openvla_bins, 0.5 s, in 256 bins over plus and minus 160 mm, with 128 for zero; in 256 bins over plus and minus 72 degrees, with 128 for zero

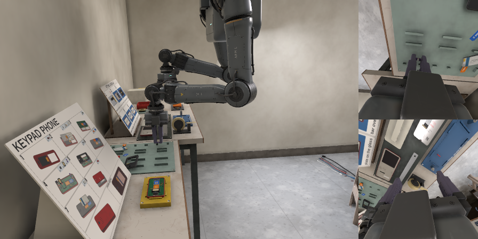R -59 -126 1527, 5 97 24, 68 -21 70, 94. L -90 88 1234, 5 97 24, -100 4 5, 14. Base. Camera 1213, -5 -97 -24

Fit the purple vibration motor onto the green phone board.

128 128 128 128 128 128 255 130 128 68 128 126 128 33 128 128 128
